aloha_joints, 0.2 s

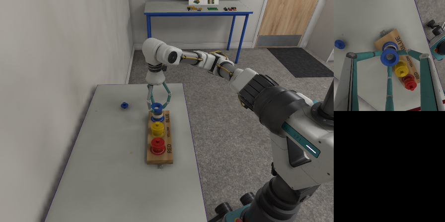R joints -37 70 70 132 93 -114 -76, 347 -533 109, 1 0 -100, -19 98 0, 50, tips 0 -29 197, 26 18 199, -29 18 199. Torso joints 201. Base. Camera 583 218 745, -28 -71 -65, -93 36 0
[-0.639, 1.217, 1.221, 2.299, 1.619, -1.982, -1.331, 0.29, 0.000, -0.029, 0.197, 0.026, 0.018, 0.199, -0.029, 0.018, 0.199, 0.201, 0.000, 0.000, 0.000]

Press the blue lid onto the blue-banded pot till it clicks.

[-0.696, 1.210, 1.243, 2.305, 1.605, -1.954, -1.340, 0.20, 0.000, 0.014, 0.181, -0.027, -0.015, 0.170, 0.026, -0.018, 0.169, 0.200, 0.000, 0.000, 0.000]
